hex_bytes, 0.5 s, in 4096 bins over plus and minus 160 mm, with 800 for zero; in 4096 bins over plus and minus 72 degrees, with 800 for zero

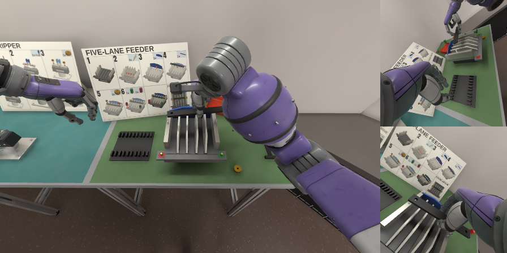R 26 317 332, 0 100 -1, -13 1 99, 16, tips 16 32 124, 24 64 125, 6 64 125, -10 43 56. L -305 306 291, 0 100 0, -77 0 -64, 16, tips 15 -32 124, 24 -62 125, 6 -62 125, -10 -41 65. Base. Head 0 50. Camera 503, 0 76 64, 100 0 0

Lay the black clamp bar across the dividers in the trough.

8E781F8BB7F57FF898FB7800800800800800800800800800800800800800800800800800800D59800800800800800800800800800800800800800800800800800
